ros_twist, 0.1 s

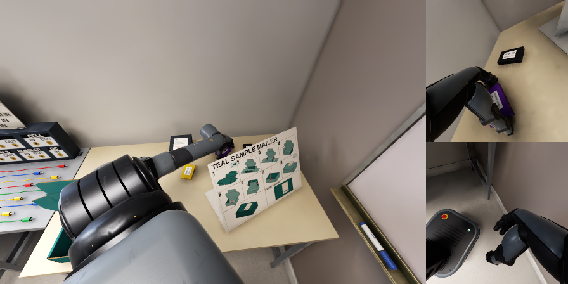R 195 -286 726, -52 22 -83, 85 3 -53, 52, tips 17 12 124, 27 80 125, 6 81 125, -16 81 121. L 555 498 877, 0 0 -100, -99 -14 0, 96, tips 17 13 122, 29 -106 123, 6 -107 125, -18 -107 121. Base. Head 50 45. Camera 102 62 1576, 45 54 -71, 77 -64 0

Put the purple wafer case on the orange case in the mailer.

right_twist: {linear: {x: 0.000, y: 0.000, z: 0.000}, angular: {x: 0.00, y: 0.00, z: 0.00}}
right_gripper: {position: 0.052}
right_thumb: {thumb_x: 0.000, thumb_y: 0.000, thumb_z: 0.000}
right_index: {index_x: 0.000, index_y: 0.000, index_z: 0.000}
right_middle: {middle_x: 0.000, middle_y: 0.000, middle_z: 0.000}
right_ring: {ring_x: 0.000, ring_y: 0.000, ring_z: 0.000}
left_twist: {linear: {x: 0.000, y: 0.000, z: -0.005}, angular: {x: 0.00, y: 0.00, z: 0.00}}
left_gripper: {position: 0.096}
left_thumb: {thumb_x: 0.001, thumb_y: -0.062, thumb_z: 0.006}
left_index: {index_x: 0.000, index_y: 0.021, index_z: 0.011}
left_middle: {middle_x: 0.000, middle_y: 0.028, middle_z: 0.001}
left_ring: {ring_x: 0.004, ring_y: 0.032, ring_z: 0.003}
cmd_vel: {linear: {x: 0.000, y: 0.000}, angular: {z: 0.00}}
head: {pan: 0.00, tilt: 0.00}
